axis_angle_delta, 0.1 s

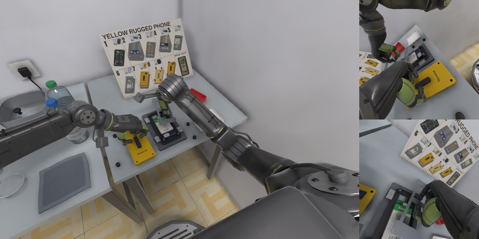R 562 -155 50, 1 -2 -100, 100 -7 1, 3, tips 18 33 107, 19 58 108, 7 45 63, -10 42 56, -22 42 51. L 469 -9 28, 0 -1 -100, -14 99 -1, 15, tips 18 -26 106, 17 -68 107, 6 -44 74, -10 -40 66, -21 -39 60. Base. Head -23 49. Camera 95 -31 537, 60 -26 -76, -39 -92 0

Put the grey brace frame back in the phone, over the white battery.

right position: -3.4 1.6 -0.2; rotation: 0.03 0.08 1.00 6.0; gripper: 0.0; thumb: 0.0 0.5 -0.2; index: 0.1 -0.5 -0.2; middle: 0.0 0.0 0.0; ring: -0.1 -0.1 0.1; little: 0.1 -0.1 0.1
left position: 0.0 0.0 0.0; thumb: 0.0 0.0 0.0; index: 0.0 0.0 0.0; middle: 0.0 0.0 0.0; ring: 0.0 0.0 0.0; little: 0.0 0.0 0.0
base: 0.0 0.0 0.0
